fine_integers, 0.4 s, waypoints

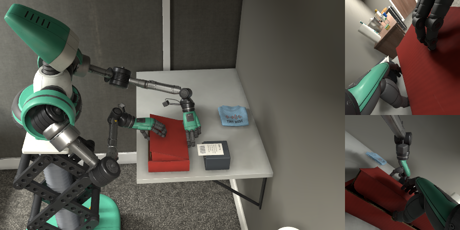R 445 27 93, 44 -3 -90, 89 -4 45, 65, tips 16 8 124, 21 88 125, 4 88 125, -12 87 122, -28 90 109. L 606 33 50, 10 0 -99, -4 100 -1, 67, tips 16 -6 124, 24 -87 125, 6 -88 126, -10 -40 66, -21 -39 60. Base. Camera 376 -1496 1381, 8 79 -61, 100 -10 0
44464,2721,9329,20035,19107,4408,6543,1551,777,12421,2115,8826,12511,379,8814,12542,-1228,8739,12171,-2793,8979,10906,60594,3308,4962,-667,30376,-100,6654,1567,-588,12428,2400,-8728,12547,602,-8758,12567,-991,-3997,6576,-2101,-3853,6043,0,0,0

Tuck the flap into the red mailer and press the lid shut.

44816,2583,9019,20473,19290,4062,5301,1560,1026,12470,2071,8622,12609,462,8709,12542,-1225,8757,12172,-2781,8980,10912,60541,3301,4934,-704,30367,-89,6706,1822,-555,12436,2393,-8708,12542,598,-8774,12569,-1008,-4086,6497,-2055,-3850,6101,-5,-5,-1
